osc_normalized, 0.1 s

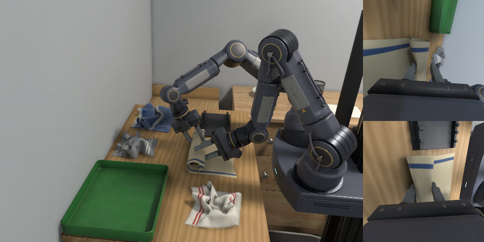R 484 -48 30, -50 0 -86, -86 0 50, 40. L 464 74 48, 86 -1 -50, 50 -1 86, 36. Base. Camera 418 1105 706, 10 -88 -46, -99 -13 2

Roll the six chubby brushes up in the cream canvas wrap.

[0.000, 0.000, 0.000, 0.000, 0.000, 0.000, 0.33, -0.025, -0.001, 0.014, 0.000, 0.000, 0.000, 0.34, 0.000, 0.000, 0.000]
